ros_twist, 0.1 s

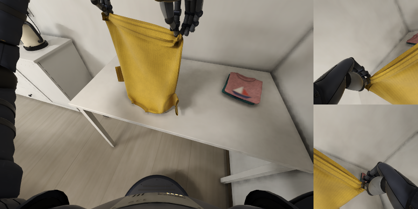R 488 -57 412, 27 -21 -94, 75 -57 34, 0, tips 15 40 124, 22 52 126, 2 48 124, -12 47 122, -27 49 109. L 671 182 412, 27 -21 -94, -75 57 -34, 0, tips 16 -40 124, 22 -53 126, 2 -48 126, -12 -47 122, -27 -49 109. Base. Head 0 52. Camera 126 0 537, 62 0 -78, 0 -100 0

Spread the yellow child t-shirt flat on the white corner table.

right_twist: {linear: {x: 0.072, y: -0.059, z: -0.069}, angular: {x: 0.00, y: 0.00, z: 0.00}}
right_gripper: {position: 0.000}
right_thumb: {thumb_x: 0.000, thumb_y: 0.000, thumb_z: 0.000}
right_index: {index_x: 0.000, index_y: 0.000, index_z: 0.000}
right_middle: {middle_x: 0.000, middle_y: 0.000, middle_z: 0.000}
right_ring: {ring_x: 0.000, ring_y: 0.000, ring_z: 0.000}
right_little: {little_x: 0.000, little_y: 0.000, little_z: 0.000}
left_twist: {linear: {x: 0.070, y: -0.054, z: -0.067}, angular: {x: 0.00, y: 0.00, z: 0.00}}
left_gripper: {position: 0.000}
left_thumb: {thumb_x: 0.000, thumb_y: 0.000, thumb_z: 0.000}
left_index: {index_x: 0.000, index_y: 0.000, index_z: 0.000}
left_middle: {middle_x: 0.000, middle_y: 0.000, middle_z: 0.000}
left_ring: {ring_x: 0.000, ring_y: 0.000, ring_z: 0.000}
left_little: {little_x: 0.000, little_y: 0.000, little_z: 0.000}
cmd_vel: {linear: {x: 0.000, y: 0.000}, angular: {z: 0.00}}
head: {pan: 0.00, tilt: 0.00}
